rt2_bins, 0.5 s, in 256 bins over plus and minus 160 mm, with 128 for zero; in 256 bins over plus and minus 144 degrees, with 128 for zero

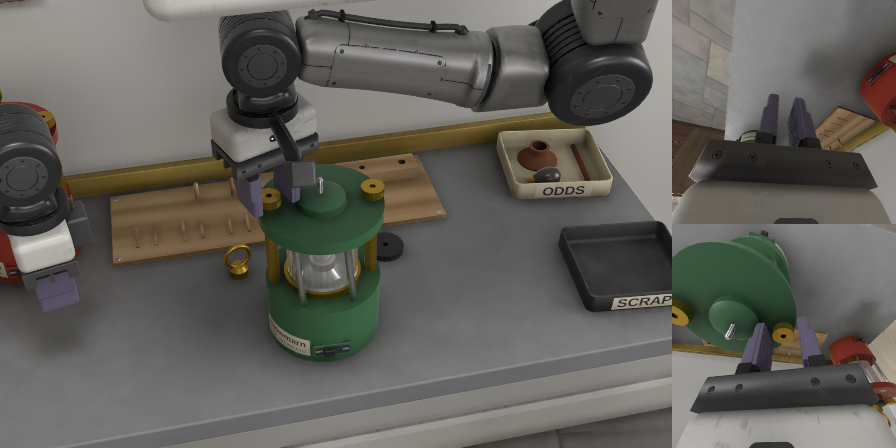R 174 58 202, 1 0 -100, -37 93 0, 34. L 151 290 131, 1 0 -100, 98 21 1, 16. Base. Camera -558 140 786, 74 -16 -65, -21 -98 0

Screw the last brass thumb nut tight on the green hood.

0 128 128 127 128 128 183 164 128 128 128 128 128 128 210 128 128 128
